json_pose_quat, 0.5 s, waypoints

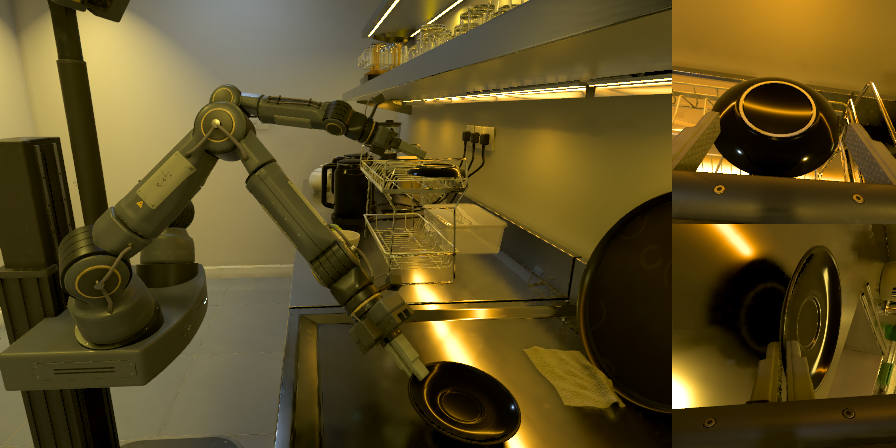R 623 -371 40, 55 -55 -63, 43 -46 78, 4. L 735 163 334, 91 1 -41, 3 -100 4, 110. Camera 463 -937 446, 5 96 -27, 100 -6 -1
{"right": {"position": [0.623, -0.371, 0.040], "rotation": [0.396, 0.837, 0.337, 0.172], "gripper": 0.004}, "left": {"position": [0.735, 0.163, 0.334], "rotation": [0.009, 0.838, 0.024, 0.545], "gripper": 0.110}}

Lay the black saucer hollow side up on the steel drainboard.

{"right": {"position": [0.628, -0.384, 0.007], "rotation": [0.416, 0.825, 0.341, 0.173], "gripper": 0.000}, "left": {"position": [0.739, 0.164, 0.333], "rotation": [-0.009, 0.833, 0.012, 0.553]}}
